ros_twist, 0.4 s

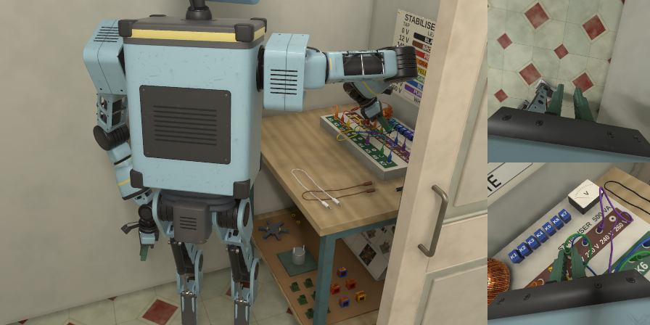R 402 -581 911, 0 -63 -78, -100 -1 0, 10. L 34 288 474, -15 21 -97, 88 47 -4, 20. Base. Camera -1183 -372 1682, 84 18 -52, 20 -98 -2

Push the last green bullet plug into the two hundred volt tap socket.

right_twist: {linear: {x: 0.001, y: 0.002, z: -0.016}, angular: {x: 0.05, y: 0.00, z: 0.00}}
right_gripper: {position: 0.000}
left_twist: {linear: {x: 0.000, y: 0.000, z: 0.000}, angular: {x: 0.00, y: 0.00, z: 0.00}}
left_gripper: {position: 0.020}
cmd_vel: {linear: {x: 0.000, y: 0.000}, angular: {z: 0.000}}
